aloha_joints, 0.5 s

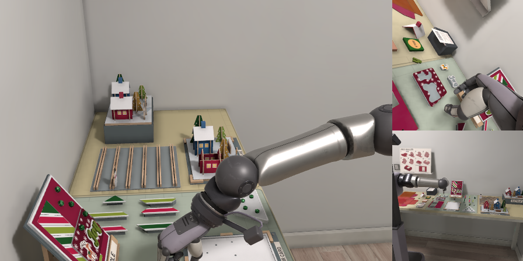R joints 43 84 127 101 -101 -42 6, 502 -352 106, 5 1 -100, 98 20 5, 16, tips 12 19 105, 13 59 105, 5 36 62, -8 34 55. Torso joints 783. Base. Camera 533 138 614, -11 -90 -43, -99 11 1
[0.747, 1.471, 2.219, 1.766, -1.754, -0.727, 0.111, 0.20, 0.012, 0.019, 0.105, 0.013, 0.059, 0.105, 0.005, 0.036, 0.062, -0.008, 0.034, 0.055, 0.783, 0.000, 0.000, 0.000]

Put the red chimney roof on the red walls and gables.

[0.968, 1.092, 2.120, 1.755, -2.008, -0.968, 0.276, 0.20, 0.012, 0.019, 0.105, 0.013, 0.059, 0.105, 0.005, 0.036, 0.062, -0.008, 0.034, 0.055, 0.783, 0.000, 0.000, 0.000]
